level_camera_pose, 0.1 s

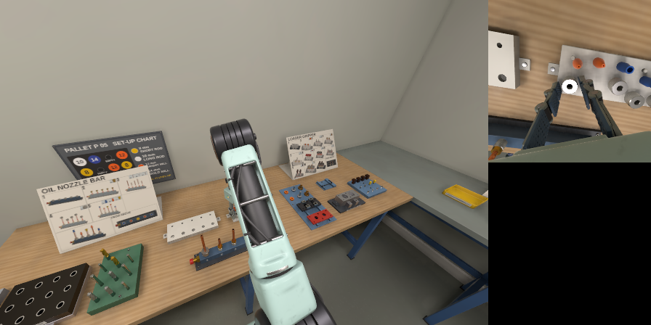R -42 703 575, 0 100 0, 68 0 73, 38. Base. Camera 740, 0 55 83, 100 0 0
R489676394500600500568500573038 B500500500

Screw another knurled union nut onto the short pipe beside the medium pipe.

R489676394500600500568500573000
